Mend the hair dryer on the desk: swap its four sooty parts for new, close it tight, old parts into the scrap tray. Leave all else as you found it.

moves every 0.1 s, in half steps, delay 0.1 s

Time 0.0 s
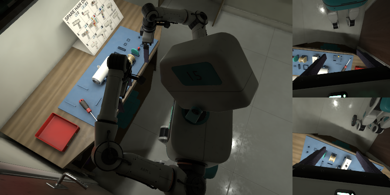C564 R507721426500600500479500402128e571687448 L479705346500600500479500402128e473654273

hold
B500500498
B500500491
B500500483
B500500474
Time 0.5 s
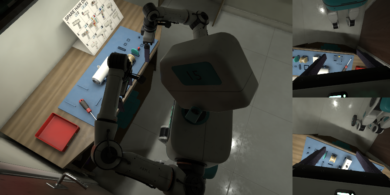C564 R510721427500600500476500403128e575687448 L480705348500600500477500403128e472654275

R502500501 B500500466
L502500501 B500500458
R502500501 B500500450
B500500443
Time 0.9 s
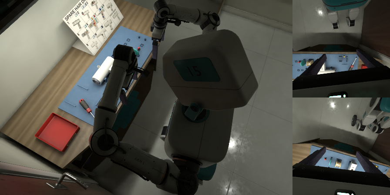C564 R526721433500600500465500407128e592687445 L486705358500600500465500406128e468654287

B500500438
B500500433
B500500428
R503500499 B500500424
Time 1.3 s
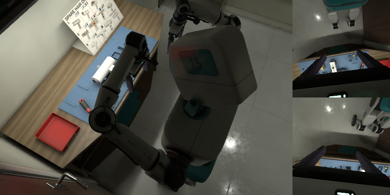C564 R552721439500600500446500416128e619687437 L497705373500600500446500416128e466654307

L502500501 B500500421
B500500419
B500500419
B500500419
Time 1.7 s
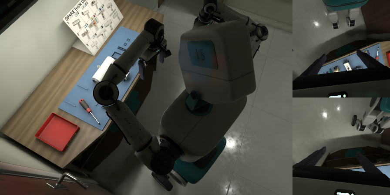C564 R584721438500600500427500431128e649687419 L515705388500600500427500431128e469654331

B500500419
B500500421
B500500424
B500500428
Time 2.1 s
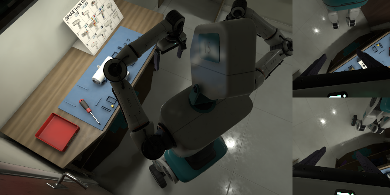C564 R614721429500600500413500451128e673687396 L535705397500600500413500451128e477654354

B500500432
B500500437
B500500443
R499500502 B500500450
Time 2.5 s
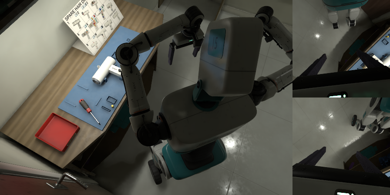C564 R637721417500600500405500469128e688687373 L553705401500600500405500468128e487654370

L497500501 B500500458
B500500465
B500500473
B500500482
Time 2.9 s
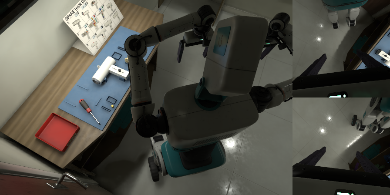C564 R648721409500600500402500479128e694687359 L563705402500600500402500479128e494654378

R497500501 B500500491
B503500497
B514500500
L499500502 B528500500
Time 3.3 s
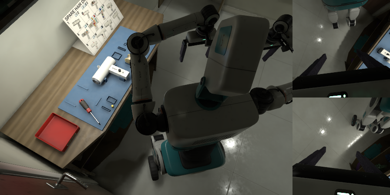C564 R649721409500600500402500481128e694687360 L564705403500600500402500481128e495654381

B542500500
B552500500
B558500500
B559500500
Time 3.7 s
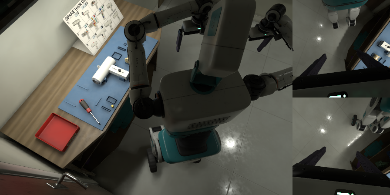C564 R645721431500600500402500481128e690687381 L560705425500600500402500481128e491654402

B556500500
B549500499
B539500499
B525500500
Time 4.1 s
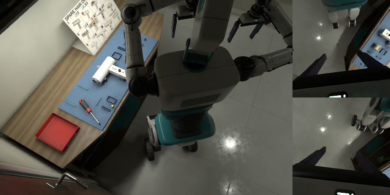C564 R641722452500600499402500481128e686687402 L556705447500600500402500481128e487654424

B511500501
B501500505
B498500512
B499500523
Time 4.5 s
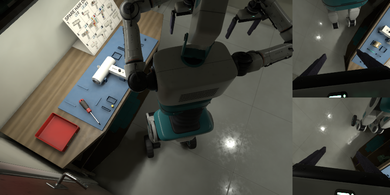C564 R639721456500600500402500479128e685687407 L554705449500600500402500479128e485654425

R498500503 B500500533
B501500542
L497500501 B501500550
B501500557
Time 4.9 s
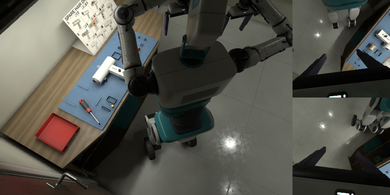C564 R626721466500600500405500467128e677687423 L542705448500600500405500467128e477654416

R499500502 B500500564
R497500501 B500500570
B500500574
L498500499 B500500577
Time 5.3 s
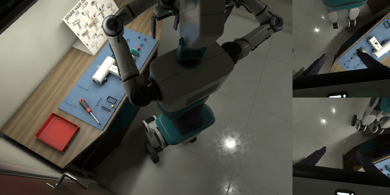C564 R601721478500600500414500449128e661687447 L523705444500600500414500448128e466654398

B500500579
B500500580
B500500579
B500500577
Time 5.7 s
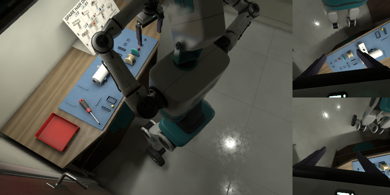C564 R570721486500600500429500429128e636687470 L503705433500600500429500429128e458654375

B500500574
B500500570
B500500565
B500500558
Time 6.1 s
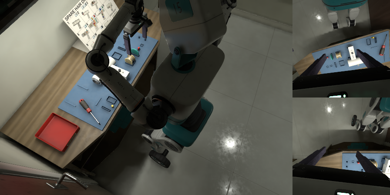C564 R542721486501600500446500416128e609687484 L487705420500600500446500416128e456654354

L502500501 B500500551
R502500501 B500500542
B500500533
R502500501 B500500524
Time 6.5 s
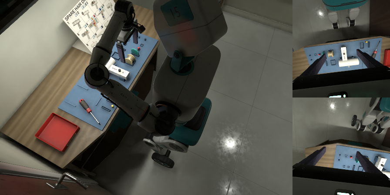C564 R525721483501600500458500409128e592687490 L480705411500600500458500409128e457654341

B500500515
R502500501 L502500501
hold
hold
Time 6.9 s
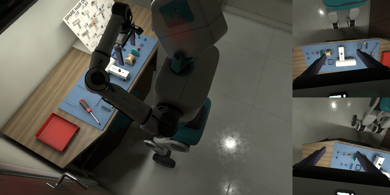C564 R522721482500600500460500408128e589687491 L479705409500600500460500408128e458654339

hold
hold
R480508479500500500460 L491514503509486494460
R459516458500502500460 L479528505518470488460
R436522435500502500460 L468542505525456481460
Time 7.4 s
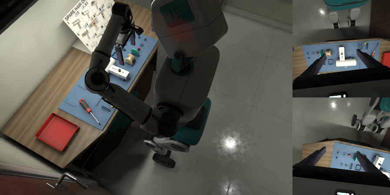C564 R519723479500600500460500408128e584688492 L477707410503600505467505406128e454657334

R424528420500502500500e404514513 L461552507531446475460
R419532413e399496506 L460556509532442466460
R415530411499502502460e401482500 L457556510531442461460
R415530411499504502460e397476491 L457554510530444455460e480546448
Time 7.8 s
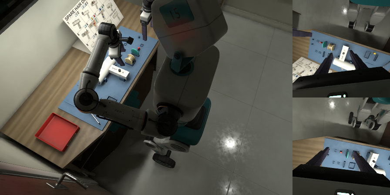C564 R503729462501600501458501409081e561688494 L469718411516594530511529405049e444672316

R415530411499504502460e394482481 L456554509528444451460e483586411
R414532413499502502477e391494472 L455552506528446449500
R414532410497502501500 L453554505524450444500
R414532410 L456552509520456441500
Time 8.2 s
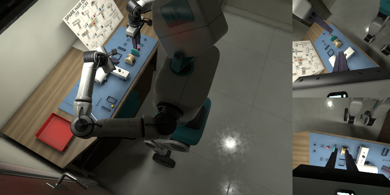C564 R484736443501600501456501410030e536686487 L459730413530576558559533426000e443691298

R414532413498502503500 L457554510520460439500
R419536416498504503500 L465560520518466442500
R428542425 L478564529512472450500
R452548450 L496556534507484468500
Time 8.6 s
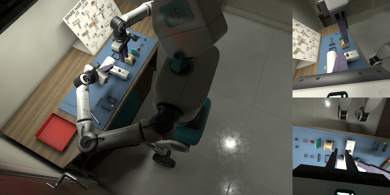C564 R466743424501600500454501411030e516689474 L451743416540551576586507450000e447710294

R474548478 L508540532503494488500
R490530493 L508520520
L503506507
hold
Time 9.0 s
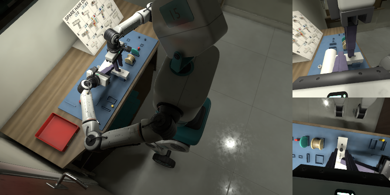C564 R461751419501600500454500411030e514693472 L452750422541545579589500454000e448715297

R500500500
hold
hold
R499516502 L502516504
R499530502502500501500 L504530508
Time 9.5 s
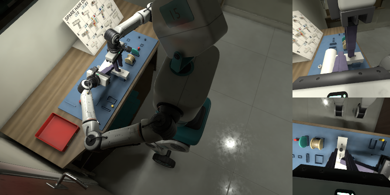C564 R461751419500600500454500411030e514693472 L452750422541545579589500454000e448716297

R500534500 L504532508
R501526498 L504526505
R501514498 L503516502
R500506500
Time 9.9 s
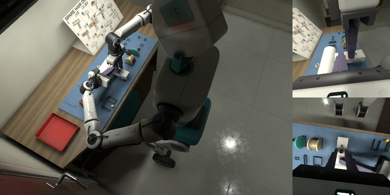C564 R461758419500600500454500411030e514696472 L453756423541545579589500454000e449719299

hold
hold
R500500500500500500470
hold
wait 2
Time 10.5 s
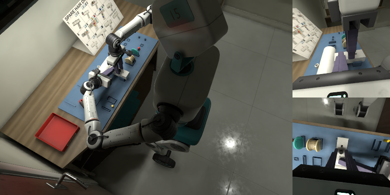C564 R461758419500600500454500411030e514696472 L453756423541545580589500454000e449719299

hold
hold
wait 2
R499492502
R499484502
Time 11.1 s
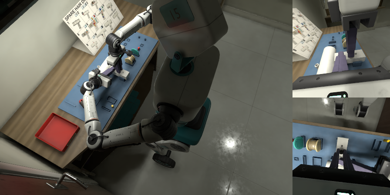C564 R461758419500600500454500411015e514696472 L453756423541545580589500454000e449719299

R500480500
R500482500
R500490500
hold
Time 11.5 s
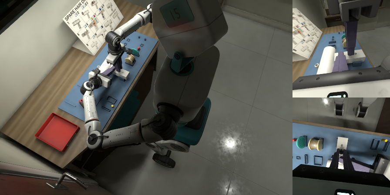C564 R461754419500600500454500411015e514694472 L453756423541545580589500454000e449719299

hold
R508494520 L498482496496498499500
R520494542 L493460486489496498500
R530514559 L476450460473488494500
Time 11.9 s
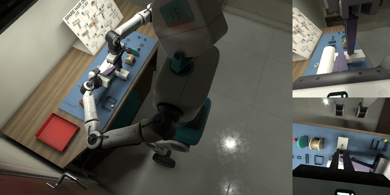C564 R462753422499600500454500411015e517694475 L452754422540546579589499455000e448715297

R535544562 L461460433455480489500
R522568542 L447480411444472486500
R508580517501500498500 L442500400439466487500e490408476
R501568503 L440506396437462489500e495414482
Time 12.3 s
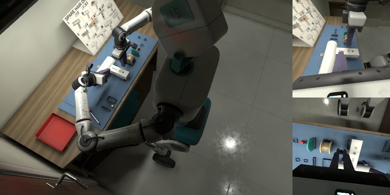C564 R468764432500600500454500411015e526700480 L443747407532568566595479475000e444696290

R500546500 L439504394438458492500
R500522500 L439504394439454497500
L439504394441452501500
L438502392443450505500
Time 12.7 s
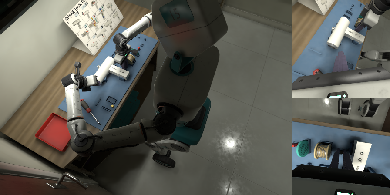C564 R468772432500600501454501411015e526702480 L430748384518591538594473519000e444681288

L439506394447448510500
L446524405452452513500
L456544422462462513500e499484516
L475554454477478509500
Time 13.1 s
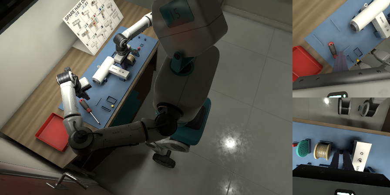C564 R468772432500600501454501411015e526702480 L418751362503600507581494559000e445675290

L490550483
L498532496
L500510500499500502500
hold
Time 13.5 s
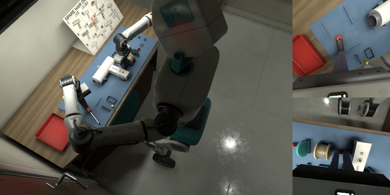C564 R468772432500600501454501411015e526702480 L415760358500600500577500564000e444677291

hold
R500500500500500500515 L500500500500500500538
hold
hold
